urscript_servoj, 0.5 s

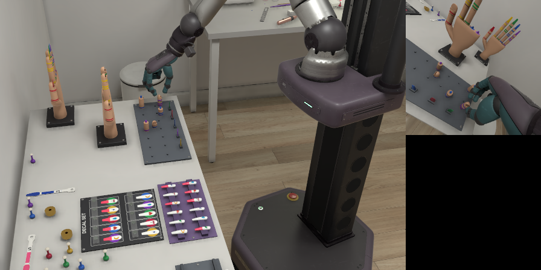R joints 81 48 40 110 -72 4 26, 436 -314 825, 0 0 -100, 97 -24 0, 19, tips 15 30 124, 24 64 126, 6 63 125, -10 40 66, -21 39 59. Torso joints 653. Base. Camera 922 966 1629, -37 -72 -58, -90 44 1
servoj([1.4084, 0.8427, 0.6941, 1.9195, -1.2542, 0.0612, 0.4483])
rq_move(205)
set_thumb([0.015, 0.030, 0.124])
set_index([0.024, 0.064, 0.126])
set_middle([0.006, 0.063, 0.125])
set_ring([-0.010, 0.040, 0.066])
set_little([-0.021, 0.039, 0.059])
set_torso([0.653])
set_base([0.000, 0.000, 0.0000])

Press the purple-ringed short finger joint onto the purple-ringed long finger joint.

servoj([1.2392, 0.8181, 0.4739, 1.9100, -1.3356, -0.0828, 0.6026])
set_thumb([0.014, 0.029, 0.124])
set_ring([-0.010, 0.040, 0.065])
